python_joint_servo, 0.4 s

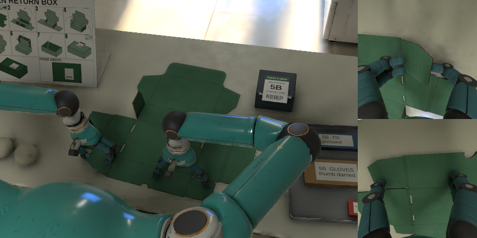R joints 100 56 -81 118 80 -79 0, 419 -102 16, 1 0 -100, 7 100 0, 126, tips 0 -76 145, 12 75 146, -12 75 146. L joints 98 72 -86 119 88 -59 -27, 432 154 11, -2 -23 -97, 7 97 -24, 46, tips 0 32 130, 12 -31 131, -12 -31 131. Torso joints 381. Base. Camera -245 -333 1061, 63 21 -75, 25 -97 -6
right.servo_j([1.741, 0.973, -1.416, 2.065, 1.388, -1.383, -0.001])
right.gripper.move(0.126)
right.move_thumb(0.000, -0.076, 0.145)
right.move_index(0.012, 0.075, 0.146)
right.move_middle(-0.012, 0.075, 0.146)
left.servo_j([1.710, 1.263, -1.493, 2.073, 1.541, -1.034, -0.470])
left.gripper.move(0.046)
left.move_thumb(0.000, 0.032, 0.130)
left.move_index(0.012, -0.031, 0.131)
left.move_middle(-0.012, -0.031, 0.131)
torso.move(0.381)
base.move(0.000, 0.000, 0.000)

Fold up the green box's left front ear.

right.servo_j([1.723, 0.955, -1.436, 2.042, 1.366, -1.371, -0.004])
right.gripper.move(0.119)
right.move_thumb(0.000, -0.060, 0.150)
right.move_index(0.012, 0.069, 0.148)
right.move_middle(-0.012, 0.071, 0.148)
left.servo_j([1.781, 1.233, -1.498, 2.089, 1.571, -1.061, -0.413])
torso.move(0.379)
